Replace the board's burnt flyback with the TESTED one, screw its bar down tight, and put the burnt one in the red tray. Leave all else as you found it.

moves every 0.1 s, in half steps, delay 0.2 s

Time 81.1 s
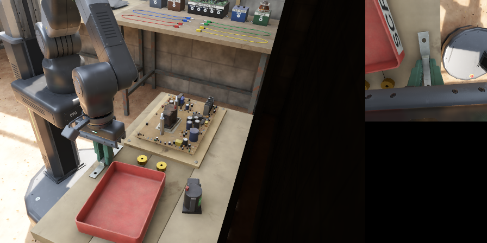C537 R458629378500600500407499537013e439495429

hold
hold
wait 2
R500484500
R500464500499500498523
R500440504
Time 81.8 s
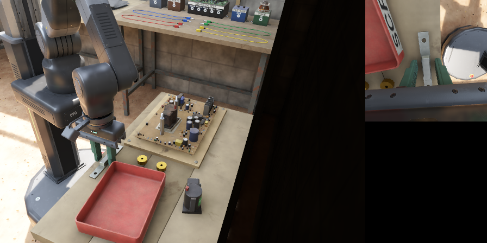C537 R458628378500600500407500537032e439495429

R505422508
R517410520
R531408533
R550426551
R565452568
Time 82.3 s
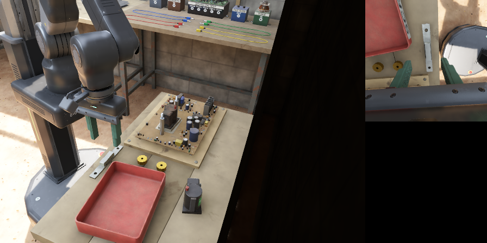C537 R462608382500600500407500537055e431486443

R575478575
R579492578
R578500580
R578502580
R577504579
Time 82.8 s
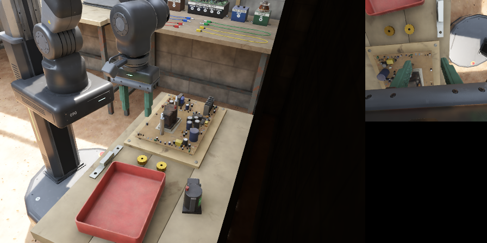C537 R482601401500600499407500537055e434484455

R574506574
R559512557
R538516537
R516512518
R504504507
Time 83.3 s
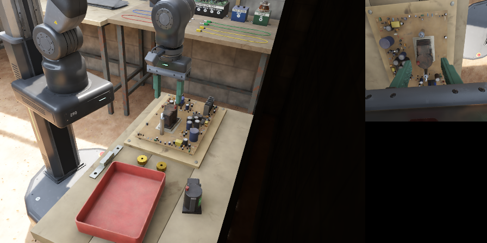C537 R498603417500600499407500537055e440485460

hold
hold
R497512499
R497526499
R497542499
R497552499
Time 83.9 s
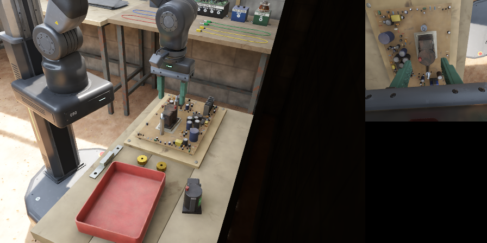C537 R500605419500600500407500537055e443486460

R498546501
R498534501
R498518501
hold
hold
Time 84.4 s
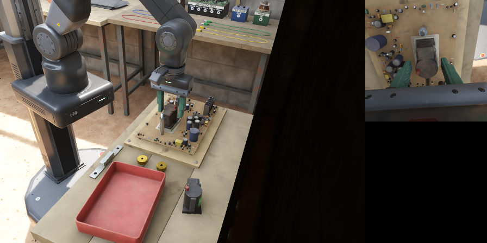C537 R500617419500600500407500537055e450490457

R498498501500500500460
R498498501500500500460
R498498501500500500460
hold
R497498499500500500460
R497498499500500500490
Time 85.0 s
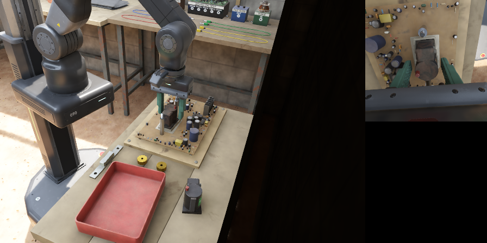C537 R500618419500600500407500537054e451490457

R498498501500500500490
R498498501500500500490
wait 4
R498480501
R498460501
R498444501
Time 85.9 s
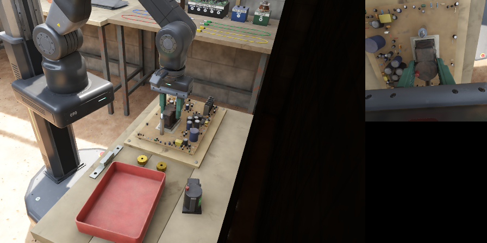C537 R500617419500600500407500537038e451490457

R497436499
R497432499
R497434495500502500500
R489444469500520500500
R482458438500540500500
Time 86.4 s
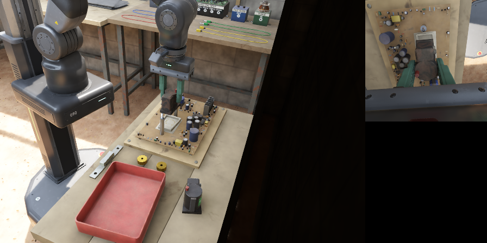C537 R500602419500600500407500537038e442485460

R475476421500550500500
R474490412500552500500
R473496410498552501500
R473498410498552501500
R473498410497552499500
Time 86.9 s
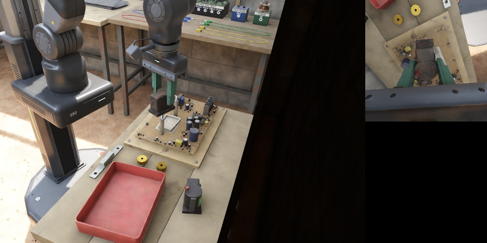C537 R494594397500600501432500574038e439486453

R473498410499552498500
R471498411500550500500
R472498413500550500500
R474498412498552501500
R474498412498552501500
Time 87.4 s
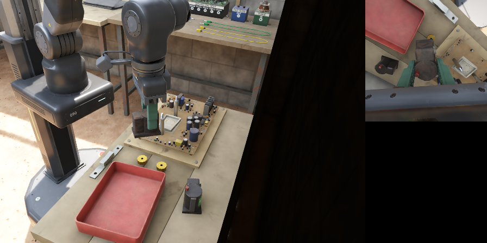C537 R487594375500600501470500595038e440489442

R474504412500550500500
R474514415500550500500
R478536426498552501500
R482556443498550501500
R488560467499542498500
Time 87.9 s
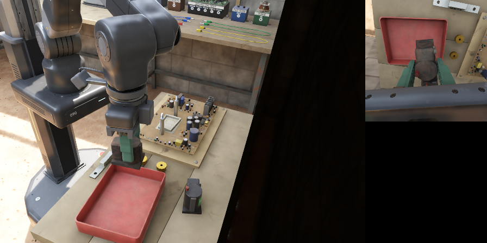C537 R480597351500600501518499598038e442497427

R496550486499532498500
R497528499498518501500
hold
hold
hold
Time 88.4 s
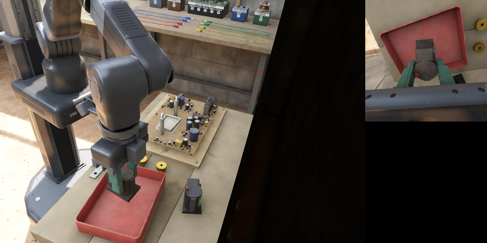C537 R478610344500600500546500589038e445505418

hold
hold
hold
R502496503
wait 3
R499506503
R498516504
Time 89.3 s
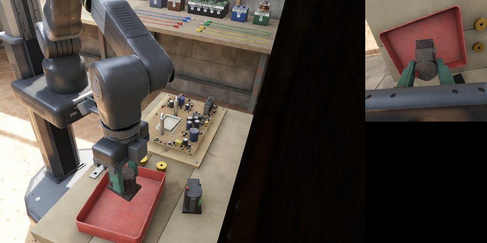C537 R479610344500600500546500589038e445505418

R498530504
R499538503
R498540501
R499536503
R499526503
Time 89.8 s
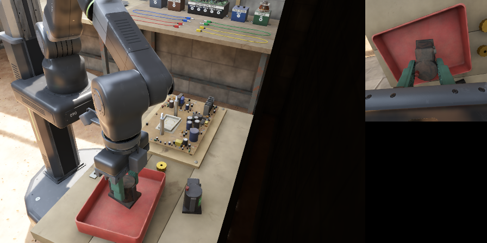C537 R479617345500600500546500589038e446507416

R499518503500500500517
R499510503
hold
hold
hold
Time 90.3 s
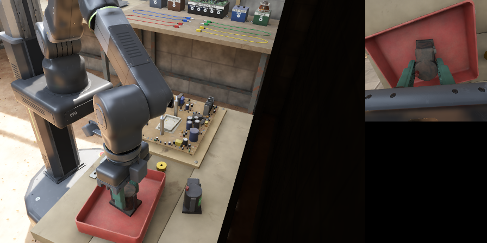C537 R479623345500600500546500589038e448510414

hold
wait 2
R498478501
R498460501
R499450503
R505448504499506498500
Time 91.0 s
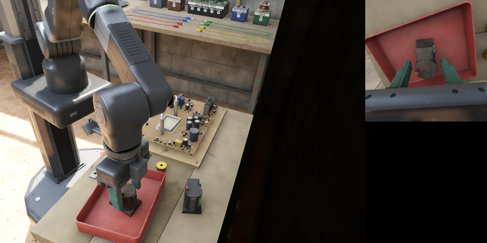C537 R479621344500600500546500589055e448510414

R531450504497530495500
R559458507496558493500
R588474510492578491500
R602488510489586490500
R607498512488590493500
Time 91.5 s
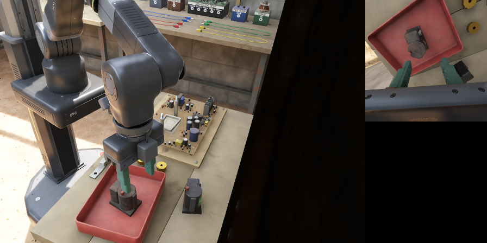C537 R488609345503600497570500571055e447505419

R602502510487588494500
R579510508488572496500
R552512507492550498500
R524508504494526499500
R507502503
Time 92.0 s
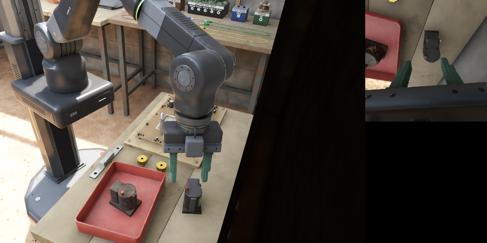C537 R513610347500599484600500504055e461511423

R498498501499502498500
R498498501
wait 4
R497498499
hold
hold
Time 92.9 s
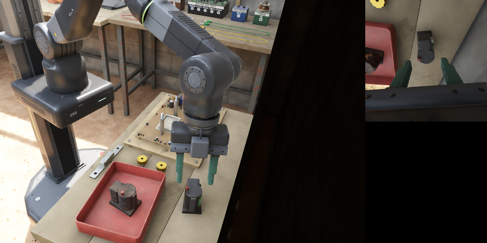C537 R515611348500598482600500497055e463513424

hold
R499512498500498500500
R500528496
R500544496
R499550498
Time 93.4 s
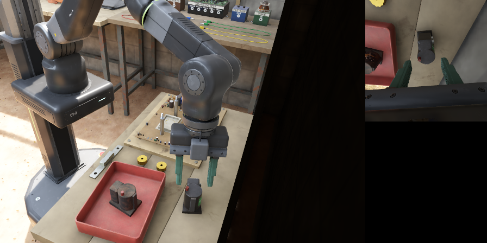C537 R515612347500598482600500498055e463514423

R498546501
R499534503
R499518503
hold
hold
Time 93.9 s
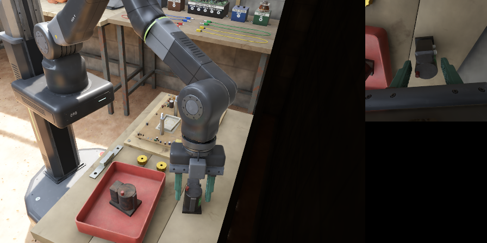C537 R515624346500598482600500498055e466519420

R498498501500500500460
R498498501500500500460
R498498501500500500460
R498498501500500500460
R498498501500500500490
R499498503500500500490
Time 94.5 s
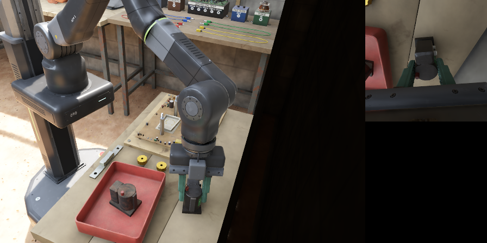C537 R515624346499598482600500498038e467519420

R499498503500500500490
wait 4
R498482501
R498464501500496500500
R499440503500470500500
R501424509500444500500
R499412517500428500500
R496410531500420500500
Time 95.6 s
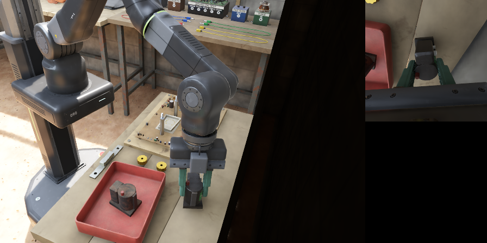C537 R515618346501598483600500507038e465516422

R492420550500416500500
R487434568500414500500
R485458584500414500500
R481480593501416502500
R479494597501416502500
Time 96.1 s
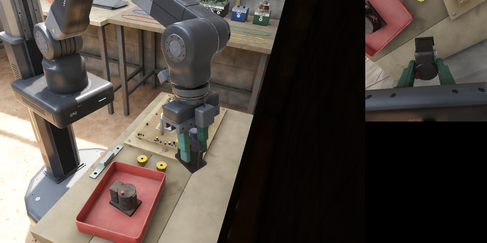C537 R514597357513598488569500573038e454501431

R480496598500416500500
R479498600500416500500
R479498600501416502500
R477498598501416502500
R477498598502416499500
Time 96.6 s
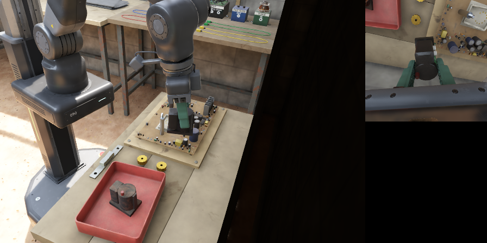C537 R509594383518598500496501600038e445491444

R475500597502416499500
R474502596500414500500
R476514589500416500500
R481530577501424502500
R487548546501454502500
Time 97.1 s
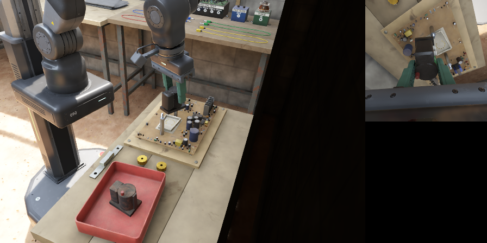C537 R503595409512598513426501567038e439485454

R494558516500484500500
R497556499
R497544499
R498522501
R498506501
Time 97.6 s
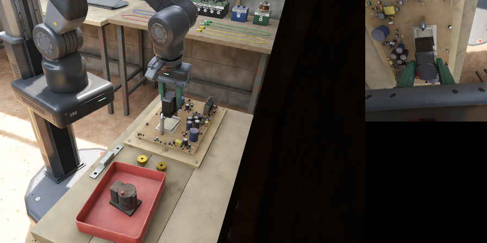C537 R500608419506598517407500536038e444487455

hold
hold
R497510499
R497522499
R498522501
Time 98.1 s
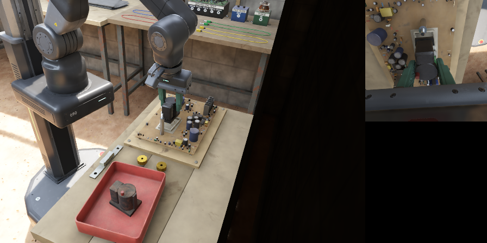C537 R500611419507598516407500536038e446488454

R498516501
R498512501
R498512501
hold
hold
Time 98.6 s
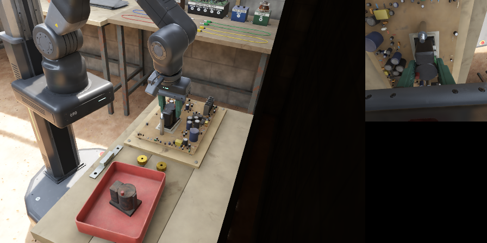C537 R500617419507598516407500537038e449490452

hold
R498500501500500500514
hold
hold
hold
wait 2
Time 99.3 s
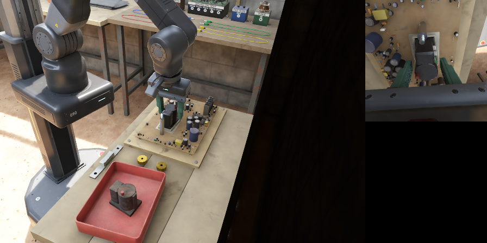C537 R500618419507598516407500537052e450491452

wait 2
R498480501
R498460501
R498450501
R495448496500500500480
R481448481498500501500
R461452466496500500500
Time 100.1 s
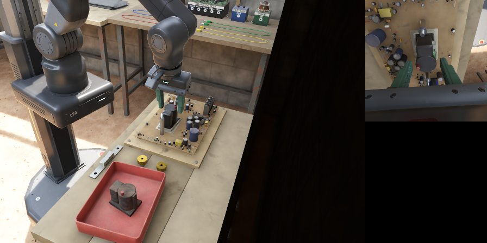C537 R500611419507598516407500537052e446488454

R441466445494500502500
R427482431493500504500
R420494423493500504500
R420500423492500503500
R420500423491500504500
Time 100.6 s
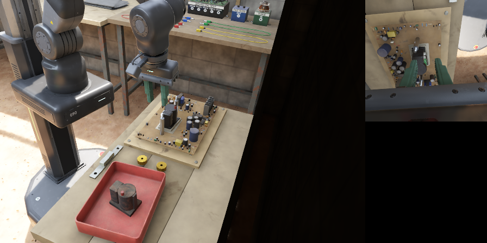C537 R488601408505599513407500537032e436485453

R420502423491502504500
R422518427492500503500
R428538432492500503500
R445564448492500505500
R463582464492500505500
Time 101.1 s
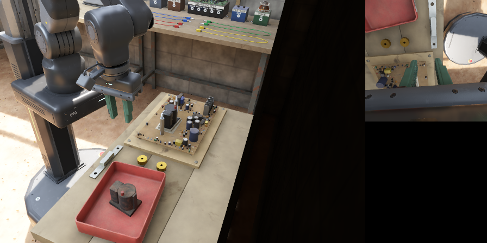C537 R467602387503600506407501537032e430485446

R481576481
R491554494496500500500
R497528499496500500500
hold
hold
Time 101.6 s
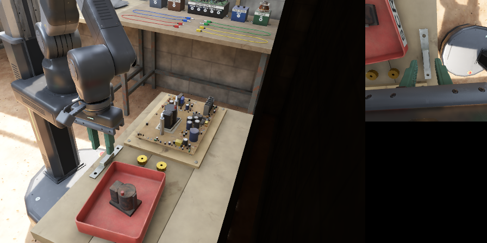C537 R458621378500600501407500537032e435491433

hold
R501512502
R502524503
R500526504
R499522503
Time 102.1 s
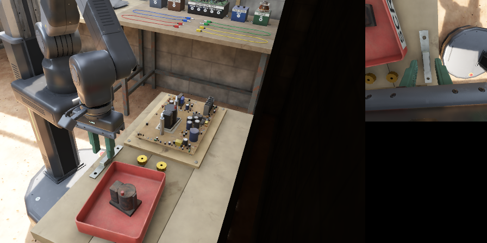C537 R458623378500600500407500537032e436492433

R498520501
R498518501
R498510501
hold
hold
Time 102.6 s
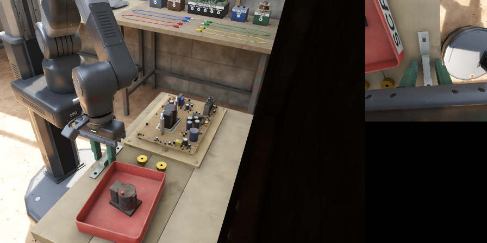C537 R458629378500600500407500537032e439495429

R499498503500500500468
hold
hold
hold
hold
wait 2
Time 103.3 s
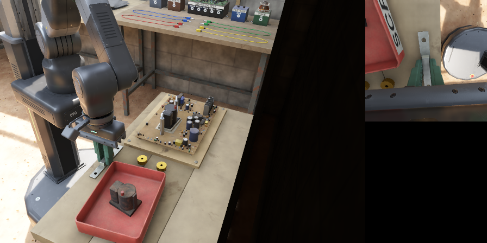C537 R458629378500600500407500537013e439495429

hold
R498486501
R499472503
R500448504
R503428505
R509416511
R516416518
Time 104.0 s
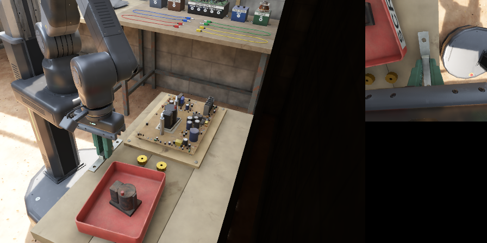C537 R458621379500600500407500537013e437492432

R528422529
R541432538
R553454549
R561476558
R565490563
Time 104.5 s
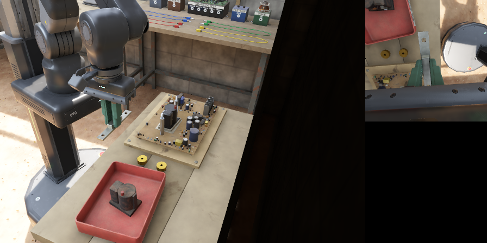C537 R466601385500600500407500537013e430484446

R565496563
R565498563
R566500562
R566500562
R562502560
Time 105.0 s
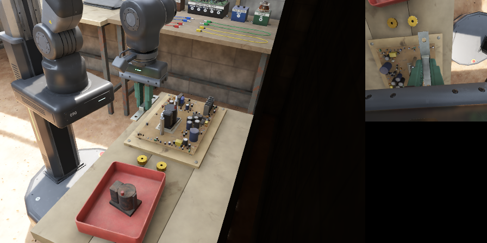C537 R484599402499600500407500537013e433483455

R551506550
R538508537
R519506519
R504502507
hold
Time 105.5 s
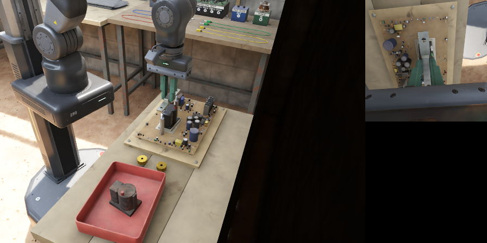C537 R498601415500600500407500537013e440485459

hold
R497508499
R496516498
R497518499
R498516501
R498516501
